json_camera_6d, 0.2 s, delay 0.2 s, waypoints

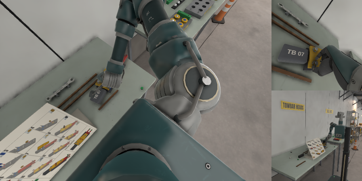R -188 -36 627, 0 36 93, -70 -67 26, 13, tips 15 27 124, 15 67 126, 6 43 74, -10 40 66, -22 39 59. Base. Head -49 69. Camera 638, 0 -36 -93
{"arm": {"position": [-0.188, -0.036, 0.627], "rotation": [-0.716, 0.652, -0.249, -0.698, -0.668, 0.258], "gripper": 0.013, "thumb": [0.015, 0.027, 0.124], "index": [0.015, 0.067, 0.126], "middle": [0.006, 0.043, 0.074], "ring": [-0.010, 0.040, 0.066], "little": [-0.022, 0.039, 0.059]}, "base": [0.000, 0.000, 0.000], "head": [-0.859, 1.200]}

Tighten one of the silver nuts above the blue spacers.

{"arm": {"position": [-0.186, -0.037, 0.629], "rotation": [-0.720, 0.648, -0.248, -0.694, -0.671, 0.262], "gripper": 0.013, "thumb": [0.015, 0.027, 0.124], "index": [0.015, 0.065, 0.125], "middle": [0.006, 0.043, 0.073], "ring": [-0.010, 0.040, 0.065], "little": [-0.021, 0.039, 0.059]}, "base": [0.000, 0.000, 0.000], "head": [-0.858, 1.200]}
